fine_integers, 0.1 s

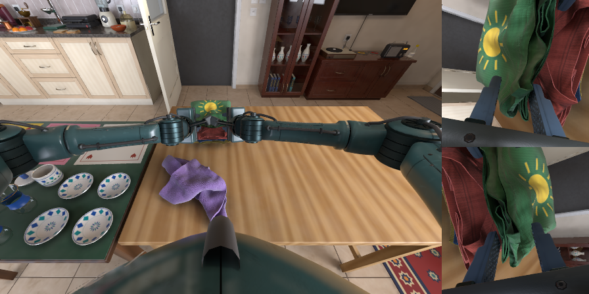R 618 -19 909, 82 31 -48, 50 3 87, 40. L 615 90 910, 86 -19 -48, -50 -3 -87, 35. Base. Head 0 45. Camera 110 0 1279, 71 0 -71, 0 -100 0
61766,-1865,90864,14615,18190,11897,3987,61454,8981,90962,-15618,16834,-11143,3512,0,0,0,-3,7865

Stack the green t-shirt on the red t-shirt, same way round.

61866,-1863,91365,14625,18182,11879,5588,61553,8979,91461,-15624,16815,-11138,5614,3,1,0,-3,7874
